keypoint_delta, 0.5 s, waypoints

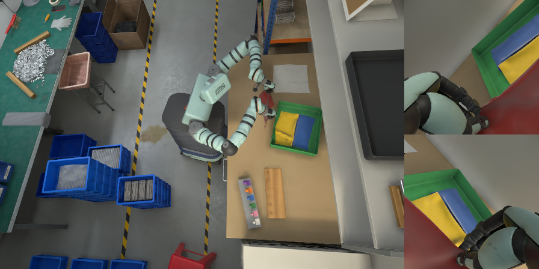R 245 1393 650, -1 100 0, 100 1 -8, 0, tips 13 33 104, 18 43 103, 4 41 106. L 258 1394 834, 0 100 0, -100 0 8, 0, tips 17 -33 103, 18 -44 104, 3 -38 105. Base. Camera 1592, -12 92 37, 99 13 0

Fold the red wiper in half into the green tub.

R504500496501499501501499500t504531482i498485492m500487492 L505500497501499499501499499t500473485i498519490m502511493 B500500500
